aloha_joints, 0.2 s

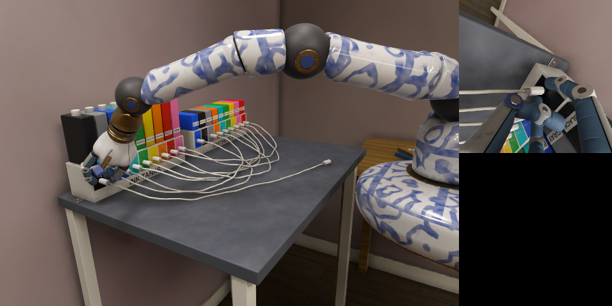R joints -44 68 -21 43 -2 42 40, 715 390 55, 57 2 -82, 82 3 57, 34, tips 0 29 102, 18 13 147, -18 14 147. Torso joints 531. Base. Camera 37 803 352, 57 -76 -31, -81 -59 -4
[-0.773, 1.192, -0.367, 0.750, -0.035, 0.735, 0.699, 0.24, 0.000, 0.029, 0.102, 0.018, 0.013, 0.147, -0.018, 0.014, 0.147, 0.531, 0.000, 0.000, 0.000]

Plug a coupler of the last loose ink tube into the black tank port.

[-0.833, 1.107, -0.388, 0.944, -0.051, 0.636, 0.723, 0.25, 0.000, 0.028, 0.102, 0.019, 0.015, 0.147, -0.020, 0.014, 0.147, 0.531, 0.000, 0.000, 0.000]
